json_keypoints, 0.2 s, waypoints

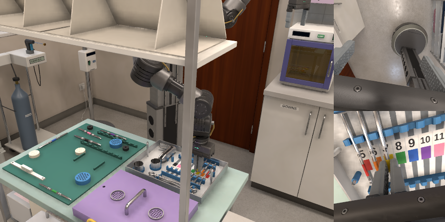R 560 -292 33, 0 0 -100, -91 -41 0, 6. L 400 412 511, 0 0 -100, 0 -100 0, 110. Base. Camera 1314 -957 760, -75 50 -43, 55 83 1
{"right": {"points": [559.7, -292.7, 152.7, 571.3, -287.2, 32.7, 548.0, -297.6, 32.7]}, "left": {"points": [399.7, 411.6, 630.8, 399.8, 346.6, 510.8, 399.6, 476.6, 510.7]}, "base": [0.0, 0.0, 0.000]}

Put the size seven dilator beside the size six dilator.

{"right": {"points": [559.6, -292.0, 150.6, 568.9, -287.5, 30.6, 550.6, -295.7, 30.6]}, "left": {"points": [399.5, 411.7, 630.8, 399.6, 346.7, 510.8, 399.5, 476.7, 510.8]}, "base": [0.1, 0.0, 0.000]}
